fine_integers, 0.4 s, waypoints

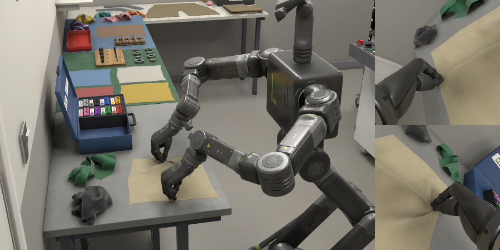R 490 -94 867, -2 -1 -100, 100 0 -2, 0, tips 13 43 125, 24 51 126, 7 53 126, -10 43 56, -22 41 51. L 494 158 866, -1 0 -100, -100 0 1, 0, tips 17 -49 123, 25 -50 126, 6 -45 124, -10 -42 59, -22 -41 54. Base. Camera 713 1536 1808, -17 -88 -44, -98 20 -1
48982,-9429,86668,-22153,-22136,275,0,1337,4265,12545,2399,5061,12584,678,5338,12609,-1018,4297,5591,-2188,4147,5070,49385,15780,86611,22153,-22111,-135,0,1650,-4912,12344,2488,-4983,12556,605,-4462,12439,-1026,-4202,5906,-2178,-4087,5353,0,0,0

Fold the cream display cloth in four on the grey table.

48943,-9517,86385,-22152,-22121,335,0,1984,8348,10490,1831,3176,11689,434,3466,11492,-1038,4321,5585,-2134,4127,5099,49447,15244,87272,22107,-22067,-257,3922,1422,-1446,12511,2640,-7861,12708,686,-8149,12780,-1024,-3900,6285,-2178,-3993,5632,1,6,3
